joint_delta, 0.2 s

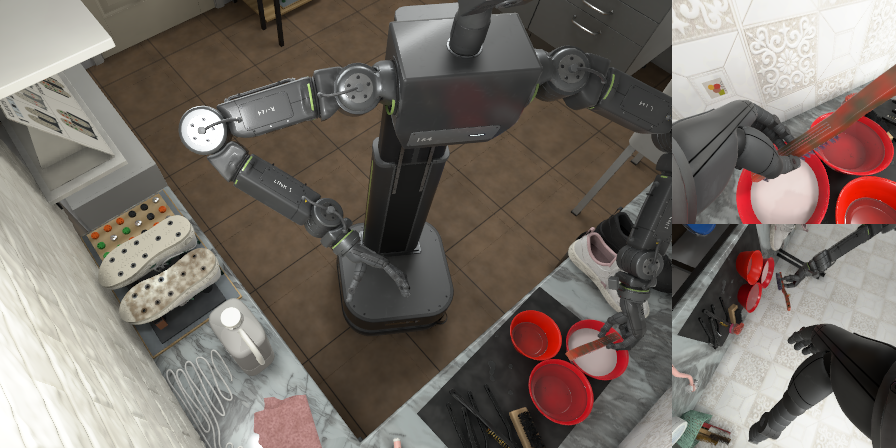R joints 51 85 -91 138 -39 -19 29, 421 -200 326, 91 0 -42, 0 100 0, 81, tips 13 -19 99, 18 97 99, 4 98 100, -10 98 98, -23 94 81. L joints 56 69 -97 91 6 -15 125, 527 346 163, 23 -48 -85, -91 -41 -1, 14, tips 13 -26 105, 20 -51 105, 5 -53 105, -9 -36 47, -18 -35 43. Torso joints 862. Base. Camera 763 -329 1271, -49 6 -87, 11 99 0

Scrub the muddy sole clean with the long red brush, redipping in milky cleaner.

R500500500500501500499500t500500500r500500500l500501500 L551529470557495520443486t502476490i498513495m500511495r500501500l500500500 B500500500
